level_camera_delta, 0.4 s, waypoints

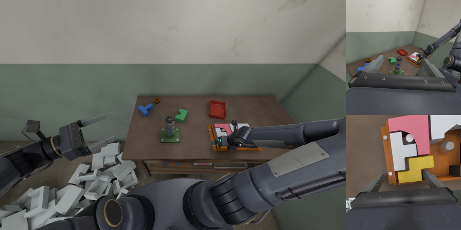R 292 658 322, -3 95 32, 100 4 -3, 110. L -230 353 235, 80 13 59, 60 -10 -79, 110. Camera 701, 0 77 63, 100 0 0

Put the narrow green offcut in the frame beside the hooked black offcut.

R501492501500501500500 L501500501
